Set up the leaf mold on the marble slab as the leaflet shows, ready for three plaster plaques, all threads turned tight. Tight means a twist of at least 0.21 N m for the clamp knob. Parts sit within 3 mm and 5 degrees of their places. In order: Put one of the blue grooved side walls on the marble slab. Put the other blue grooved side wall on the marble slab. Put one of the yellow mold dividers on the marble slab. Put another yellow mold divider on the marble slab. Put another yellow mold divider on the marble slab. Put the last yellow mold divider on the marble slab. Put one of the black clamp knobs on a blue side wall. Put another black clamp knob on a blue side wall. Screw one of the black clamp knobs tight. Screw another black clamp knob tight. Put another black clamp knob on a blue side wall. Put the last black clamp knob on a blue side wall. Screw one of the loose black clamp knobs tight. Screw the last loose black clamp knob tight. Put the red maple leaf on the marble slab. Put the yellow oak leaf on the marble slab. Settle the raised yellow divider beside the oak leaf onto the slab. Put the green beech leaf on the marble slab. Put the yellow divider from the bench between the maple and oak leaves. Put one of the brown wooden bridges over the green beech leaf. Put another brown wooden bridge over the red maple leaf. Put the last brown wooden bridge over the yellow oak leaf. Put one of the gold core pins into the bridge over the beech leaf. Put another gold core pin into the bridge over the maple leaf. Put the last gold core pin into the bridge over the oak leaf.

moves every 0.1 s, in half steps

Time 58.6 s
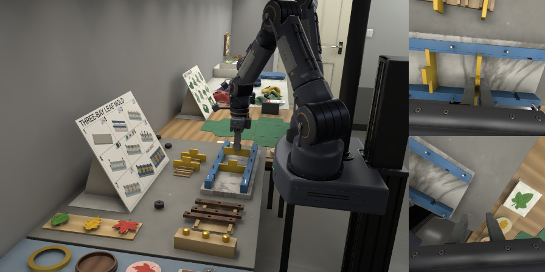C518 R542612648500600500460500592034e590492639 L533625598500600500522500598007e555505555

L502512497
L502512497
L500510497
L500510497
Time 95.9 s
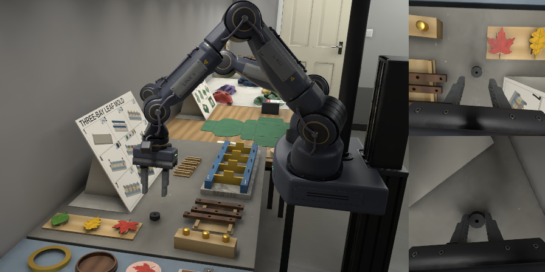C518 R448640634500600500423500564029e520550629 L467623497499600496403500525044e522508516

L500546500
L502536501
L502514501
hold
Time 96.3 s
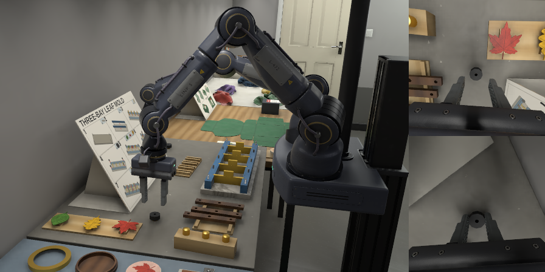C518 R448640634500600500423500564029e520550630 L467629497500600500403500525044e518512511

hold
L503500500
L503504500
L503508500
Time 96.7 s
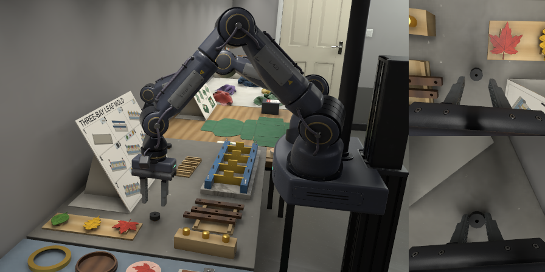C518 R448640634500600500423500564029e520550629 L467630497500600499403500525044e518512511

L503510500
L503510500502498501500
L503510500
L503510500
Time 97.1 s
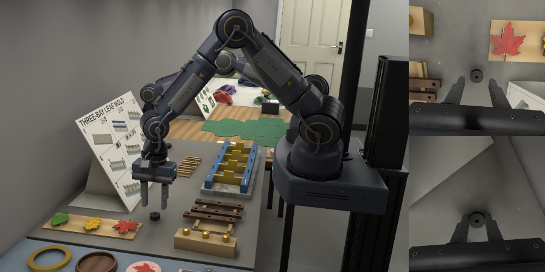C518 R448640634500600500423500564029e520550629 L467632497500600500403500524044e517513511

L502510501
L502510501
L503510500
L503512500
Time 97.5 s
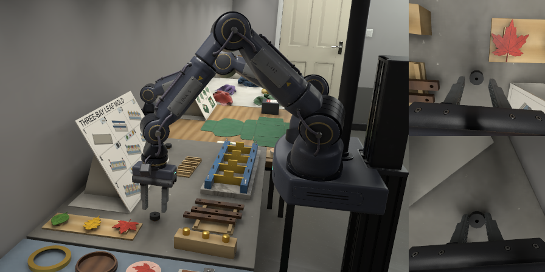C518 R448640634500600500423500564029e520550629 L468634497500600500403500524044e515514511

L503512500
L500510500
L501510498
L503510500500498500500
